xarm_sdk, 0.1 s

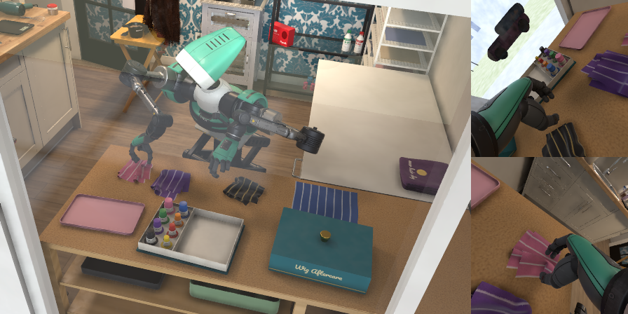R 548 -6 856, -3 8 -100, 33 -94 -9, 39, tips 15 20 125, 23 74 126, 6 74 126, -10 40 66, -21 39 60. L 466 325 929, -1 -1 -100, -100 -7 1, 34, tips 15 -23 125, 24 -71 125, 6 -71 125, -10 -40 66, -22 -39 59. Base. Camera 1556 1143 1993, -67 -46 -59, -61 79 7
right.set_servo_cartesian([547.7, -6.4, 856.2, -175.1, 0.3, 19.3])
right.set_gripper_position(346)
right.move_thumb(14.9, 19.6, 124.6)
right.move_index(23.2, 73.9, 125.6)
right.move_middle(6.0, 73.6, 125.6)
right.move_ring(-9.5, 39.9, 65.7)
right.move_little(-21.0, 39.0, 59.8)
left.set_servo_cartesian([466.0, 325.1, 928.8, 179.5, -0.6, -85.7])
left.set_gripper_position(297)
left.move_thumb(15.2, -22.5, 124.6)
left.move_index(23.8, -71.0, 125.1)
left.move_middle(6.2, -71.1, 125.1)
left.move_ring(-9.9, -40.0, 65.6)
left.move_little(-21.5, -39.3, 59.5)
base.move(0.0, 0.0, 0.0)

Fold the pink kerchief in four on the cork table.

right.set_servo_cartesian([561.0, -39.9, 856.4, -177.6, 0.1, 19.4])
right.set_gripper_position(334)
right.move_thumb(14.9, 20.1, 124.6)
right.move_index(23.3, 72.5, 125.1)
right.move_middle(6.0, 72.3, 125.1)
right.move_ring(-9.5, 39.9, 65.6)
right.move_little(-21.0, 39.0, 59.7)
left.set_servo_cartesian([465.9, 325.2, 929.1, 179.5, -0.6, -85.7])
left.set_gripper_position(298)
left.move_thumb(15.3, -22.6, 124.6)
left.move_index(23.7, -71.1, 125.0)
left.move_middle(6.1, -71.1, 125.2)
left.move_ring(-9.9, -39.9, 65.6)
left.move_little(-21.2, -39.1, 59.0)
